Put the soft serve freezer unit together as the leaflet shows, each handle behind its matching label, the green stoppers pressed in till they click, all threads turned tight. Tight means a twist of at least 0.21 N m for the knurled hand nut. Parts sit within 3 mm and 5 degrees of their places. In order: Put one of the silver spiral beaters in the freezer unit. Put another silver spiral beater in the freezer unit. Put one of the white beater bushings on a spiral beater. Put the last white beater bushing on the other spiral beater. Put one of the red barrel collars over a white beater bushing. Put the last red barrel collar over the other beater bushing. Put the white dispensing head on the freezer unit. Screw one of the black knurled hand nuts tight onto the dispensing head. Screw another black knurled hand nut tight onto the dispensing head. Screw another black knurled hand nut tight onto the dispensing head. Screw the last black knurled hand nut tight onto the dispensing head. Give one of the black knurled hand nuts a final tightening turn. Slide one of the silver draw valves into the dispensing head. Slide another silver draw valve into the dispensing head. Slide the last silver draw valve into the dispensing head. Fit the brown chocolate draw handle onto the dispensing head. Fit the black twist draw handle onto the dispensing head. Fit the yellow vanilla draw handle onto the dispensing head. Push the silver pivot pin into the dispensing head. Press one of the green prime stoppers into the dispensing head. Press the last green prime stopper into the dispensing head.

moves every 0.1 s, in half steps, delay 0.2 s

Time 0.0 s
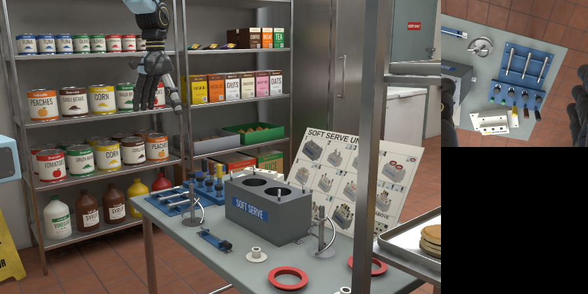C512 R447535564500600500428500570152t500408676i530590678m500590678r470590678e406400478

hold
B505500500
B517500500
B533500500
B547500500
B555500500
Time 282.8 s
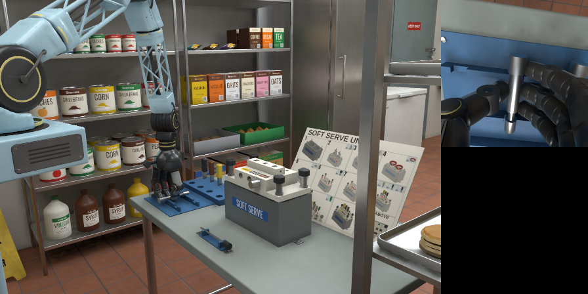C512 R447620585500600500437500578012t500482674i530520678m500517677r470515677e434442548

hold
R506484490
R515468474500500500500
R535456443
R552456417500502500500
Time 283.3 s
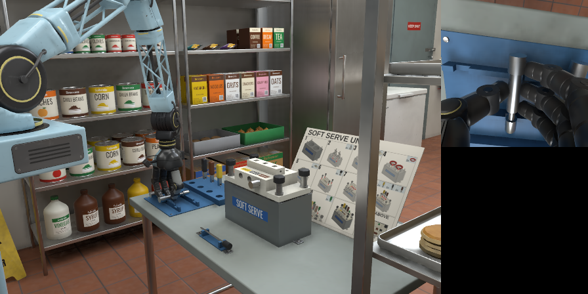C512 R448618584500600500437500578012t500482674i530520678m500517677r470516677e434441548

R565454399
R567454393500502500500
R567452393
R565454394500502500500
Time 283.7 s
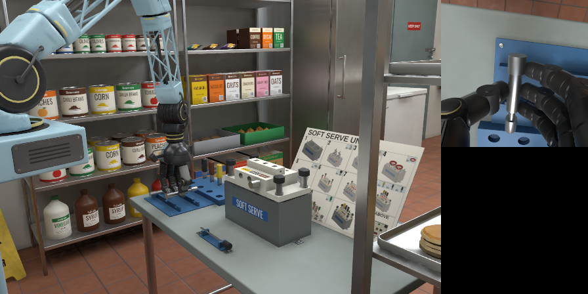C512 R459609567501600500438500578012t500482674i530520678m500517677r470516677e441431536

R565454394500504500500
R565456394
R567456393
R567454393498502499500
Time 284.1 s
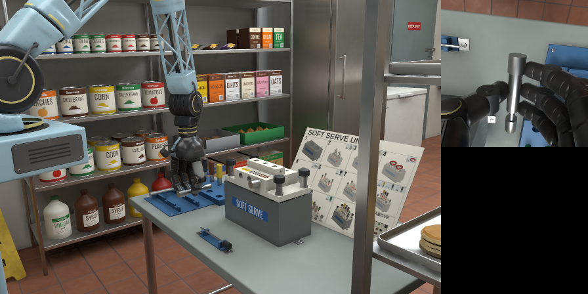C512 R472600545501600501439500580012t500482674i530519678m500517677r470516677e450421518

R565454394
R563456400501502498500
R556462412501502498500
R546468426e505478433
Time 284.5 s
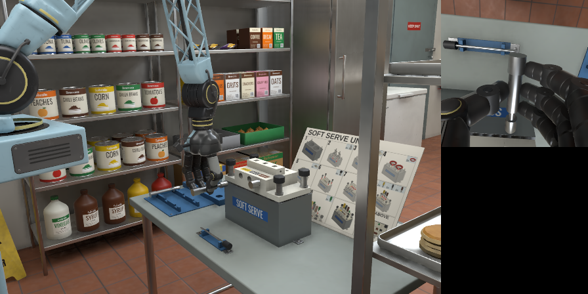C512 R485591524501600501440500580012t500482674i530519678m500517677r470516677e457413497

R533478448500502500500
R521486467
R510492485
hold
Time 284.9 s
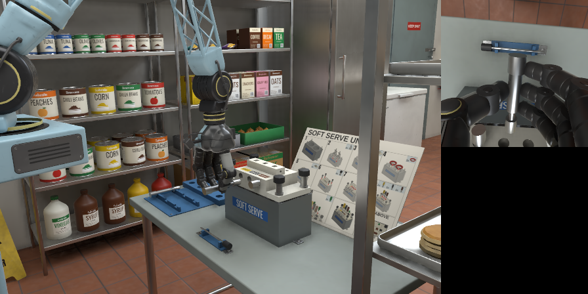C512 R494585510502600502441500581012t500482674i530519678m500517677r470516677e459408482

R499498502498500499500
hold
hold
hold
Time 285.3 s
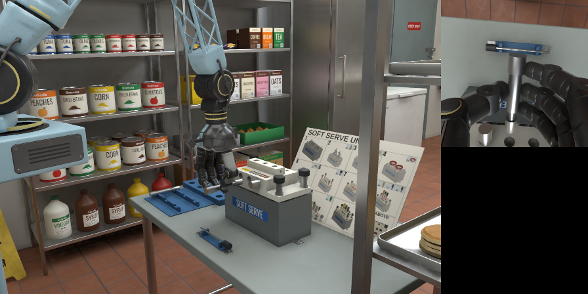C512 R494584509502600501441500581012t500482674i530519678m500517677r470516677e459408480

hold
R501500498
hold
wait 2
R515498512499500502500
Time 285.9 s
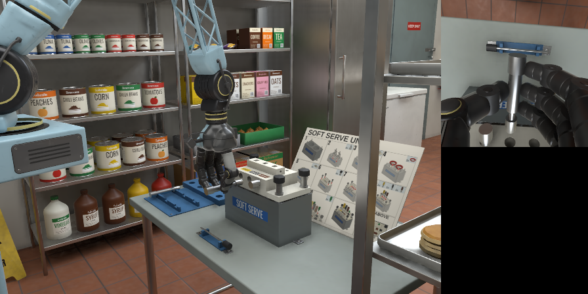C512 R495585509502600501441500581012t500482674i530519678m500517677r470516677e459408480

R528498522499498502500
R535498526t500523489m500487494
R531498525
R530496522
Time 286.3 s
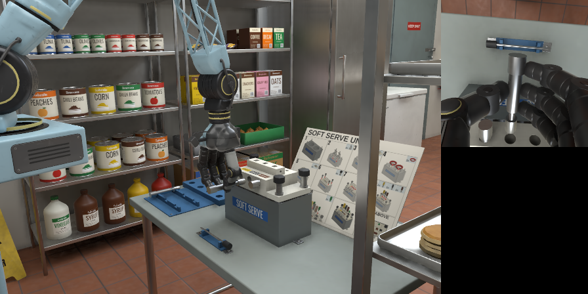C512 R497584511501600501441500581012t500482674i530519678m500517677r470516677e460409480

R531498521
R529500520
R521500517
R513498511
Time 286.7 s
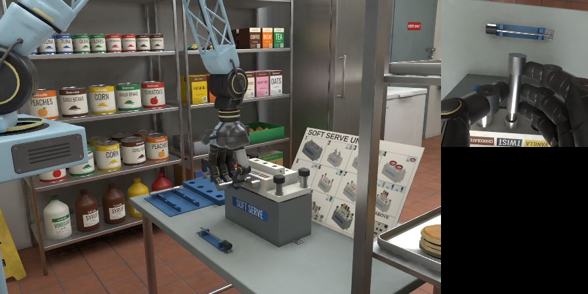C512 R504584515501600501441500580011t500482674i530519678m500517677r470516677e463411481

hold
hold
hold
Rt500512495i500491497m500493497r500494497
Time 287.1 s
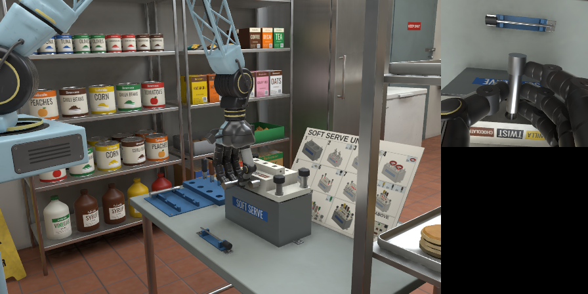C512 R507584518501600501441500580011t500482674i530519678m500517677r470516677e464413482

Rt500501500i500499500m500499500r500499500
Rt500499500i500501500m500501500r500501500
hold
Rt500500499i500501500m500501500r500501500
Ri500501500m500501500r500501500
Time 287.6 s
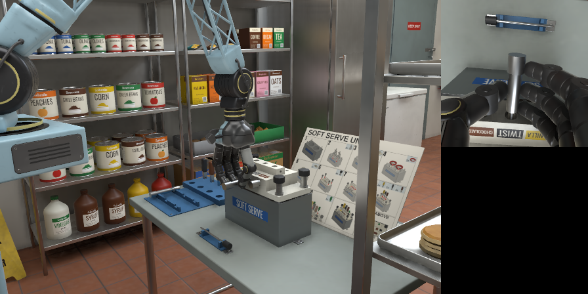C512 R507584518501600501441500580015t500480675i530521678m500518677r470516677e464413482

Rt500496500i500504500m500504500r500504500
Rt500496500
Rm500504500r500504500
Rt500497500i500501500m500503500r500504500
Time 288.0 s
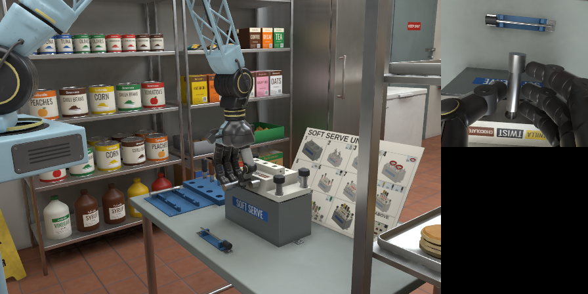C512 R507584518501600501441500580019t500478675i530523678m500520677r470519678e464413482

R493502491501496498500t500498501
R481504478504490495500t500498501m500502501r500503501
R471506469505486493500
R471506469505486493500r500501500
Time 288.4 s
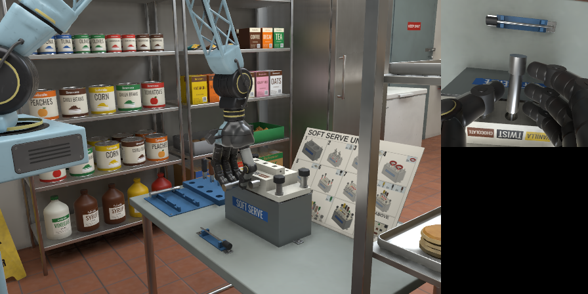C512 R506585517502600501439500579026t500474675i530525678m500524677r470524678e464413482

R480504479502490494500
R491502490501494498500t500499500
R497500497
hold
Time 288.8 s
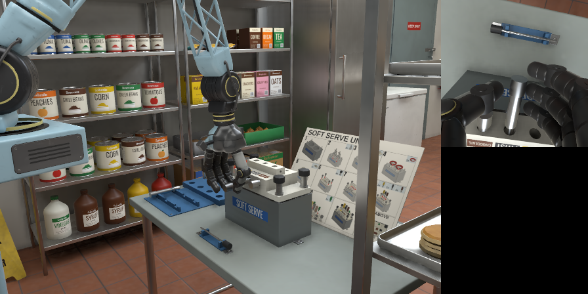C512 R501586512506600504433501574028t500474676i530525678m500525678r470525678e462410480

Rt500503500i500496500m500496500r500497500
Rt500507500i500493500m500492500r500494500
Rt500510500i500490500m500489500r500491500
Rt500509500i500495500m500494500r500494500
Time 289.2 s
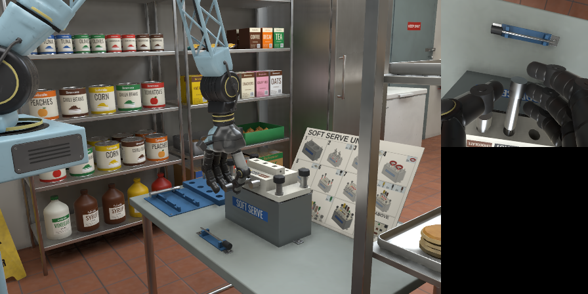C512 R501586511506600504432501573026t500474676i530523678m500524678r470523678e462410479

Rt500499500i500495500m500500499r500495500
Rt500501499i500499500m500496498r500501500
Rt500512495i500495498m500489496r500495498
Rt500523490i500490496m500484495r500490496
Rt500530486i500486494m500481493r500486494
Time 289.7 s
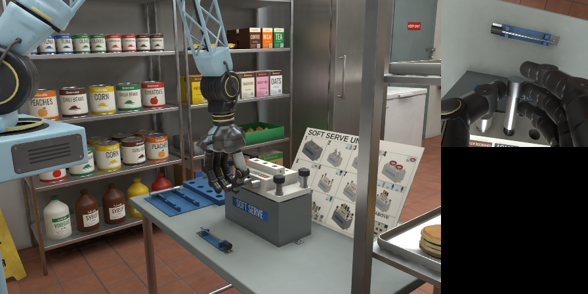C512 R501586511506600504432501574019t500478676i530515678m500520679r470517678e462410479

Rm500479492r500486494
R502496501497500503500t500525488i500495498m500477492r500485494
R503490499492502510500m500476491
R502488501491502512500
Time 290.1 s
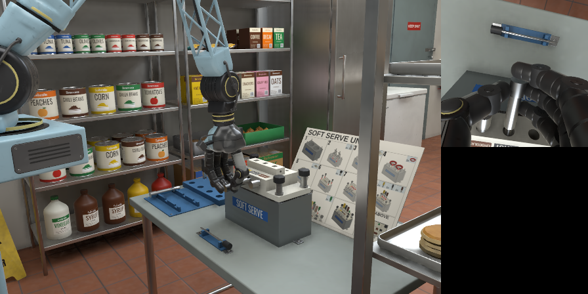C512 R501586512506600504432501573015t500484675i530503673m500522679r470517678e462410479

R502492501
R500498500499500504500
hold
hold
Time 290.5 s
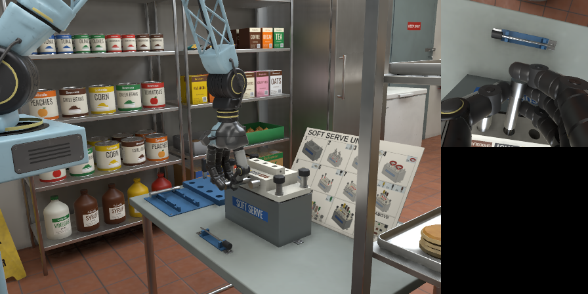C512 R501584512500600500432500574015t500484675i530502673m500522680r470517678e463411478

hold
R501498503500502500500
R502498507500506500500t500522489r500483493
R503498510500508500500
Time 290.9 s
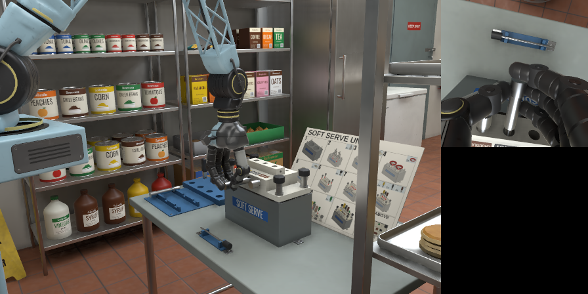C512 R501584511499600499432500573015t500484675i530502673m500522680r470517678e463411478

R507498509
R510498506
R510498506
R509498505
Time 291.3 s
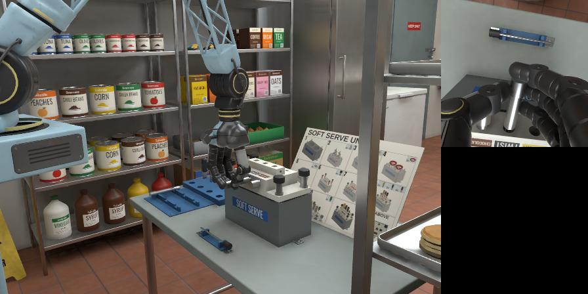C512 R502584513499600499435500576015t500484675i530502673m500522680r470517678e463411479

R510498508
R510498506
R510498506
R510498506
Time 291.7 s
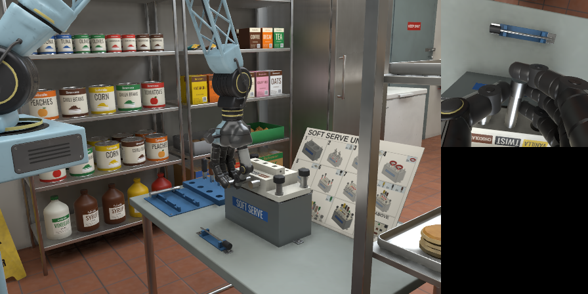C512 R504584515499600499435500576015t500484675i530502673m500522680r470517678e464412479

R510498508
R510500508
R510500506
R510498506
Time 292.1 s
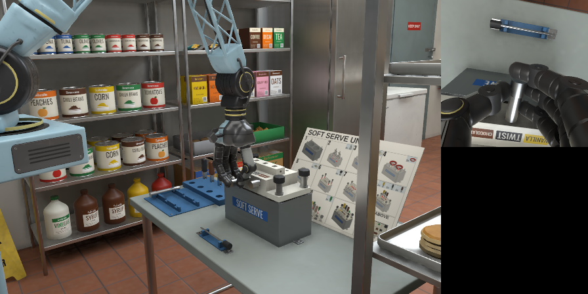C512 R506584516499600499435500576015t500484675i530502673m500522680r470517678e465413479

hold
hold
hold
R502500501t500513495m500484495r500490496
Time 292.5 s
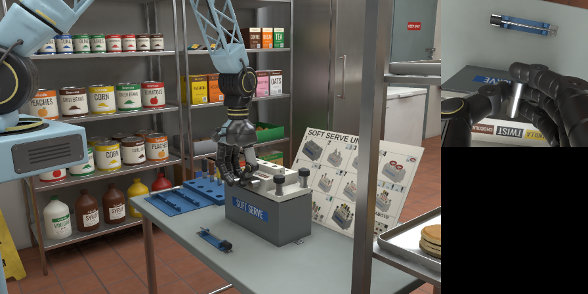C512 R508584517499600499435500576015t500484675i530502673m500522680r470517678e466414479

Rt500502499m500497499r500498499
R502500501t500499500i500501500m500501500r500501500
hold
Rt500500499i500502500m500501500r500501500
R496498499t500499499i500502500
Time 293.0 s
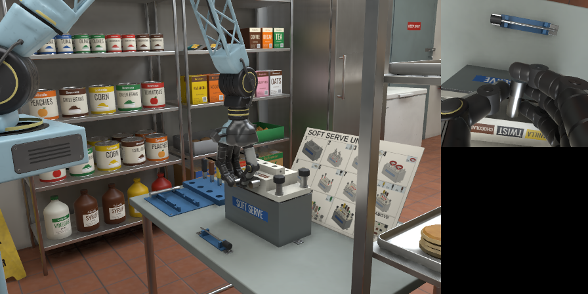C512 R508584517499600499435500576019t500482675i530502673m500524680r470519678e466414480

R483498489t500496499i500505500m500503499r500504499
R463500475t500491500i500515503m500506498r500507499
R443502459501500498500t500490501i500519504m500504498r500507500
R440500449t500493501i500516504m500501499
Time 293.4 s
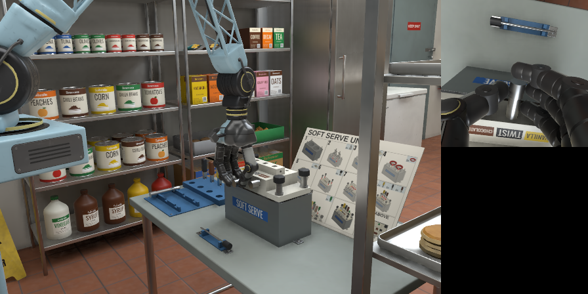C512 R506584516499600499435500576023t500480674i530506673m500526679r470521678e465413479

R469500447501500498500i500510503m500498500
R507502454t500499501i500505502
R534504479i500503501
R538502506
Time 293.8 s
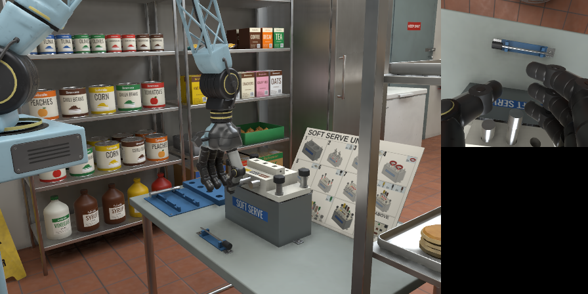C512 R497584506501600500435500576033t500472675i530524677m500528678r470526678e461409477

R532500521
R528498522i500501500
R524500516
R519500512
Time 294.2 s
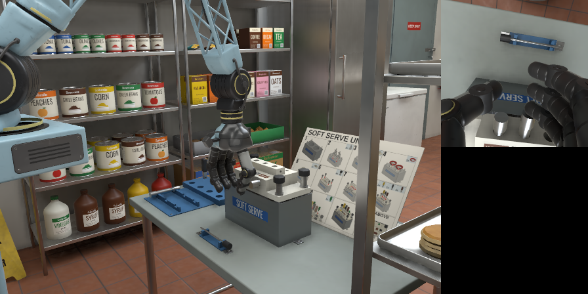C512 R504584507500600500435500576032t500472676i530526678m500527678r470527678e464411474

R510500508
hold
Rr500499500
hold
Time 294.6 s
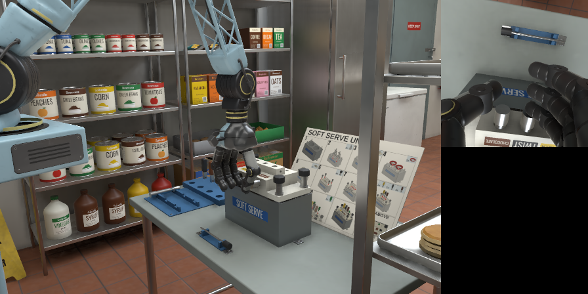C512 R507584509500600500435500576032t500472676i530526678m500527678r470527678e466412475

R501500503
R486502509
R466506521t500499500i500501500m500501500
R443514553r500501500
R426522585
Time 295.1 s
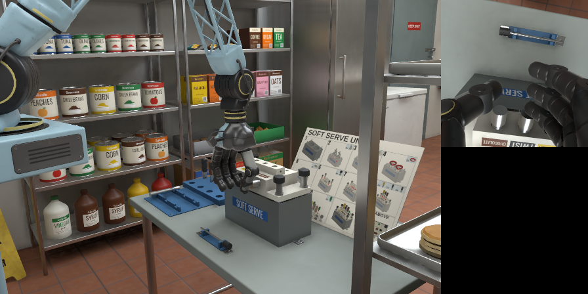C512 R505585510500600500435500576032t500472676i530526678m500527678r470526678e465412475

R418526605500502500500
R416528611e460514607
R417528609
R416528611
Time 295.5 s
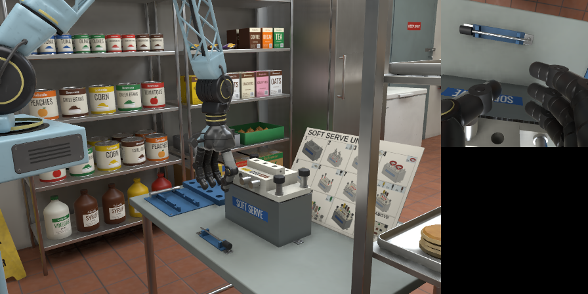C512 R491589527500600500436500577034t500471676i530527678m500528678r470527678e461413490

R418526612
R416526611500502500500
R417528609
R419528610
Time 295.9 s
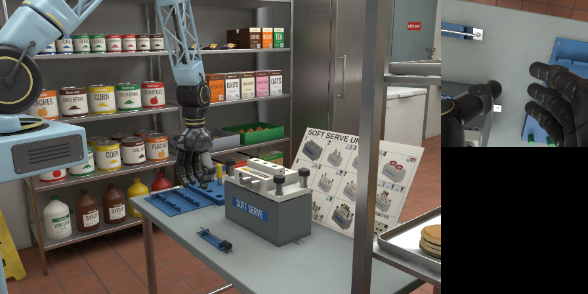C512 R474595550500600500436500577034t500471676i530527678m500528678r470527678e452417511

R419526610
R417526609503500499500
R416526611
R419526608
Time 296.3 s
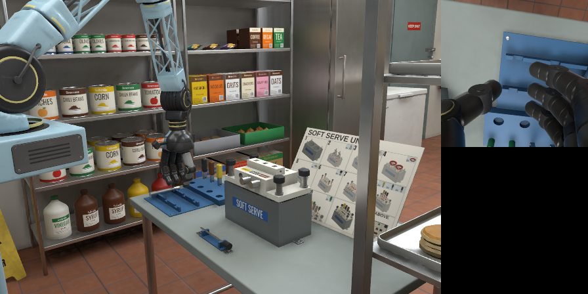C512 R457601573500600499437501577034t500471676i530527678m500528678r470527678e441424529

R431522595502502501500
R442520578
R459514557
R473508537
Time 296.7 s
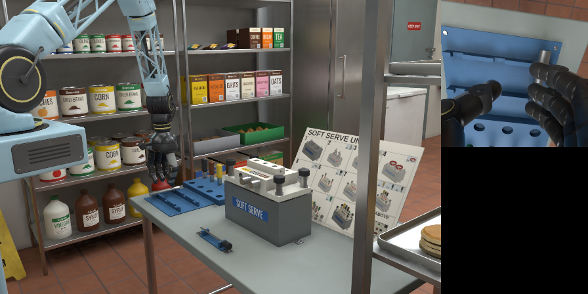C512 R442606594500600500437500578034t500471676i530527678m500528678r470527678e429432543

R487504516
hold
R500500500
hold
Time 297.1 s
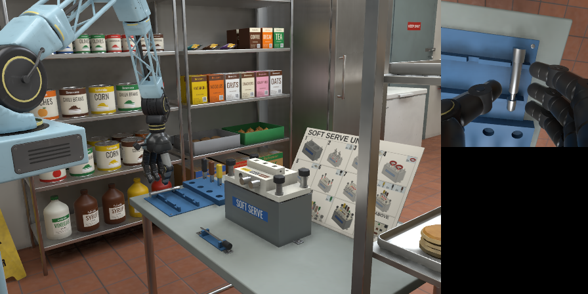C512 R437607600500600500437500578034t500471676i530527678m500528678r470527678e425435548

R500502500
R500516500
R500534500
R502548501
R502550501500498500500t500502500i500498500m500498500r500498500
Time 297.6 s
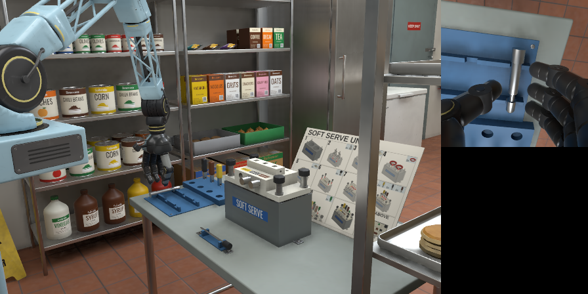C512 R437610601500600500437500578034t500471676i530527678m500528678r470527678e425436548

R502540501t500505500i500495500m500494500r500495500
R500528500t500509500i500492500m500491500r500492500
R500514500t500511500i500490500m500489500r500490500
Rt500502500i500500499m500499500r500500499
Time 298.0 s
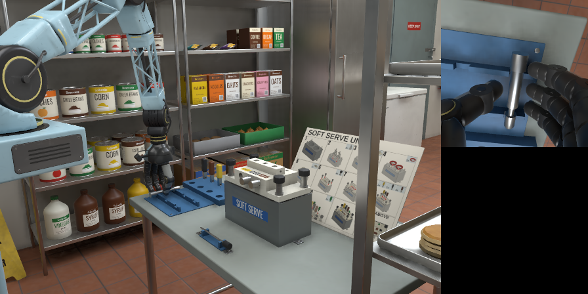C512 R437619601500600500437500577028t500473676i530524678m500524678r470524678e427444553

Rt500504498i500498499m500499499r500500499
Rt500514493i500493496m500495496r500495497
Rt500524488i500486495m500488495r500488496
Ri500485495r500489496
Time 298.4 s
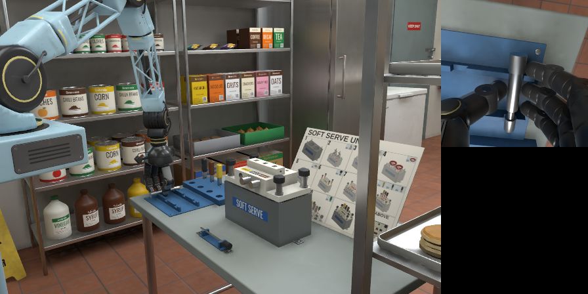C512 R437620601500600500437500577016t500479675i530522678m500519678r470520677e427445554

R501496498t500523489i500483495m500487496r500490497
R507482488e497484492
R518468470500500500500i500483494m500487495r500489496
R540458436m500486495
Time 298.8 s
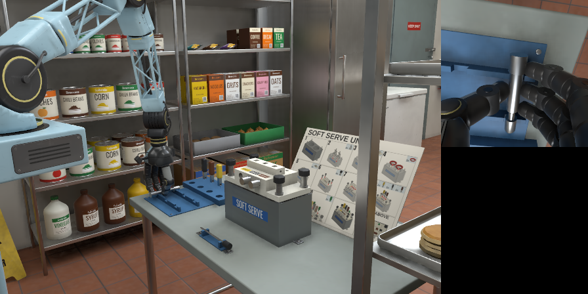C512 R437620601500600500437500578012t500482674i530521678m500517677r470516676e427445554

R559452409500502500500
R570452392
R570454388500502500500
R570456386
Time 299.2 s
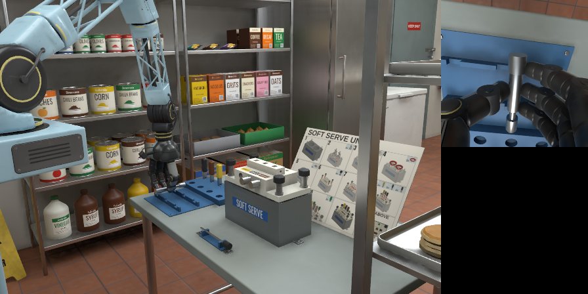C512 R446611586500600501438500578011t500483674i530520678m500517677r470517677e431436546

R572456386498504499500
R572454386
R572454386501502498500
R572454386501502498500
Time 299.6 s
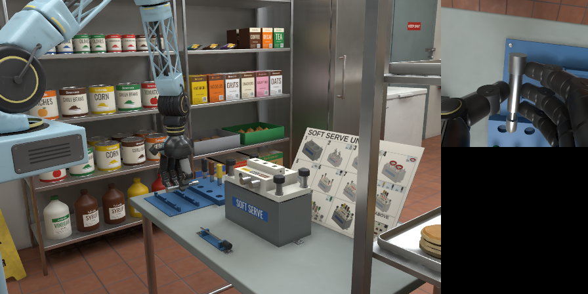C512 R460602563501600501439500579011t500483674i530520678m500517677r470517677e441425530

R572456386
R569456389498504499500
R566458392t500522490r500487495
R561460404
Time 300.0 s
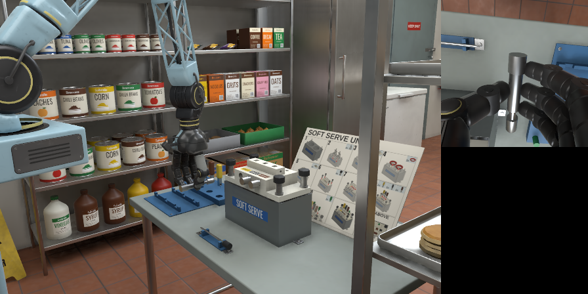C512 R475593540502600502440500580011t500483674i530520678m500517677r470517677e450415510

R553468418500502500500
R538476440
R526484461
R512492481
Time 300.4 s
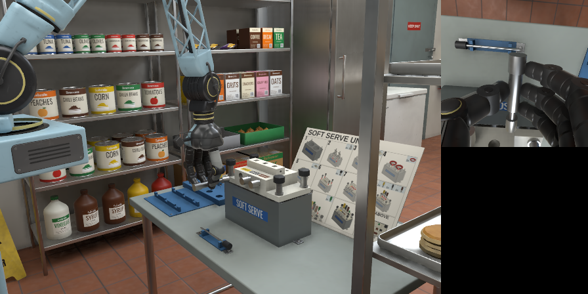C512 R486586521502600502441500581012t500482674i530520678m500517677r470516677e455409491

hold
hold
hold
R515496510
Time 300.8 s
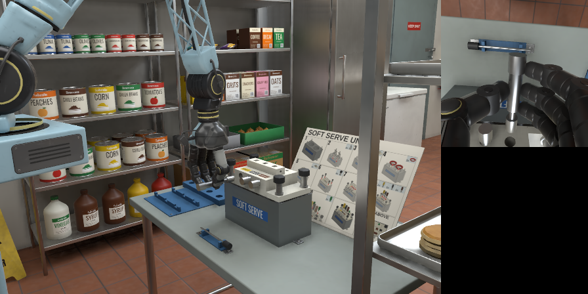C512 R489585517502600502441500581012t500482674i530520678m500517677r470516677e456408485

R529494520497500501500
R536496525
R532498523
R530498522
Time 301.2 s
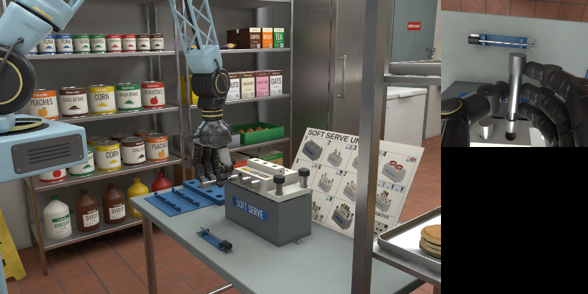C512 R492584520502600501441500581012t500482674i530520678m500517677r470516677e457409486

R531498521
R527500519
R522498515t500521490r500487494
R513496510
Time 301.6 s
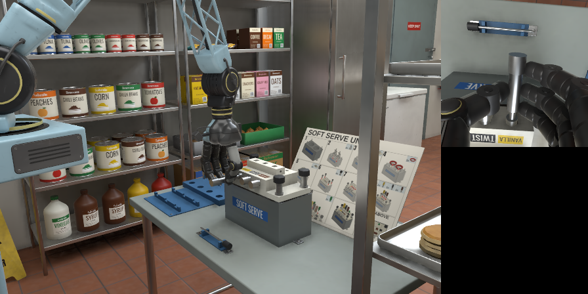C512 R499584524501600500442501581012t500482674i530520678m500517677r470516677e460411487

R505498504
hold
hold
hold
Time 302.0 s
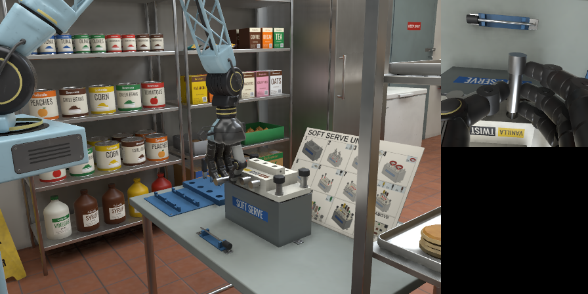C512 R501584526501600500441501581012t500482674i530520678m500517677r470516676e461412487

Rt500516494i500488496m500490496r500490496
Rt500506498i500496499m500496499r500496499
Rt500499500i500501500m500501500r500501500
hold
Ri500501500m500501500r500501500
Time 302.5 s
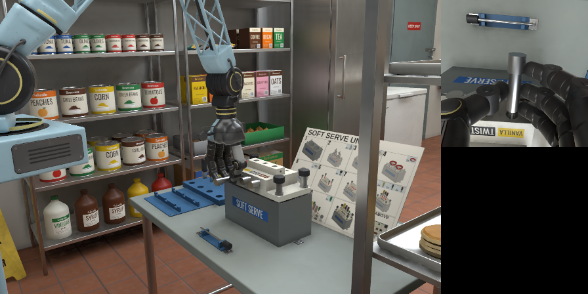C512 R501584526502600500441501581013t500481675i530520678m500517677r470516677e461412487

Rt500500499i500501500m500501500r500501500
Rt500497500i500503500m500503500r500503500
Rt500496500i500504500m500503500r500503500
Rt500496500i500503500m500504500r500503500
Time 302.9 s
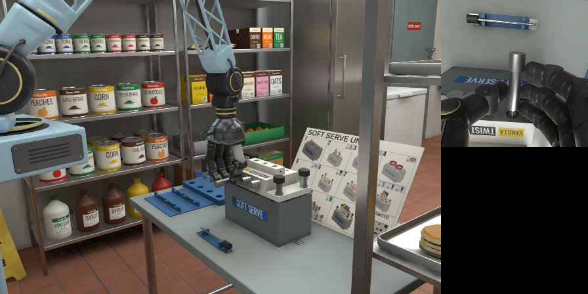C512 R501584526502600500442501581015t500480674i530522678m500519678r470518677e461412487

Rt500497500i500501500r500503500
R496502499502498501500t500497501m500503500r500503501
R486504486503492497500r500503501
R474508473504486495500t500498501
